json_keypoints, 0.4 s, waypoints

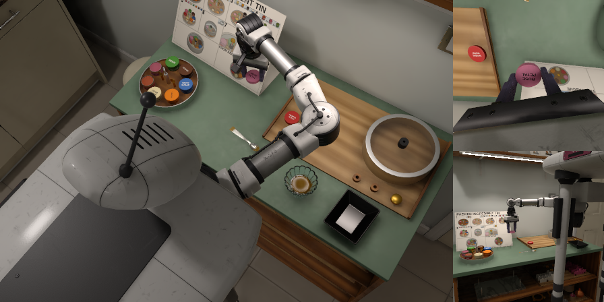R 730 178 128, -1 -1 -100, -27 96 -1, 49. Base. Camera 45 -337 1312, 31 32 -89, 58 -81 -9
{"arm": {"points": [730.9, 178.9, 247.8, 739.5, 144.6, 128.0, 721.1, 210.9, 127.5]}, "base": [0.0, 0.0, 0.000]}

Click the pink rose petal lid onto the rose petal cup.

{"arm": {"points": [701.5, 325.6, 247.2, 708.9, 297.4, 127.3, 693.6, 352.4, 127.0]}, "base": [-0.2, 0.0, 0.000]}
